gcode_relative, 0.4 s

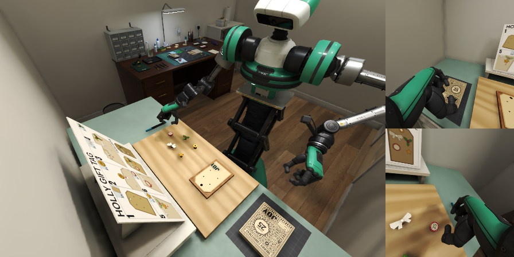R 504 -286 943, 15 1 -99, 55 -83 8, 17, tips 17 24 106, 17 70 108, 7 43 74, -10 40 66, -21 39 60. L 490 304 1020, 50 -42 -76, -79 -57 -20, 14, tips 17 -26 106, 17 -68 108, 7 -43 74, -10 -40 66, -21 -39 60. Base. Camera 953 272 1543, -56 -48 -67, -65 76 0

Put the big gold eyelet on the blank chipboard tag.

T1 G91 G1 X-3.3 Y73.0 Z-5.4 A-2.4 B2.4 C25.2 S17.6
T2 G91 G1 X0.0 Y0.0 Z0.0 A0.0 B0.0 C0.0 S14.4
